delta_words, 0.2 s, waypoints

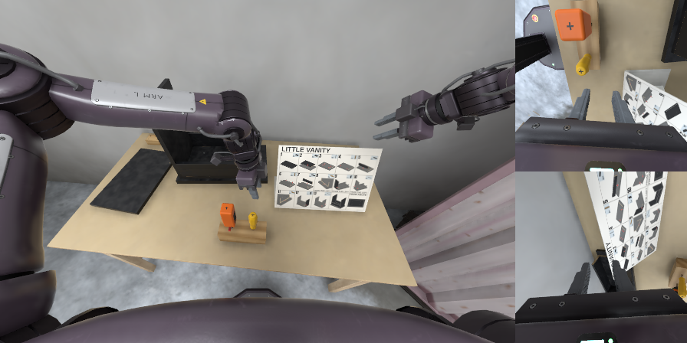R 368 319 430, -27 80 54, -21 50 -84, 36. L -5 464 310, 17 98 -6, 20 2 98, 36. Base. Head 0 50. Camera 1502, 0 77 64, 100 0 0

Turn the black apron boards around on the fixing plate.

R up 1 near 1 tipaway 0 L up 1 near 1 tipaway 0 B538498538
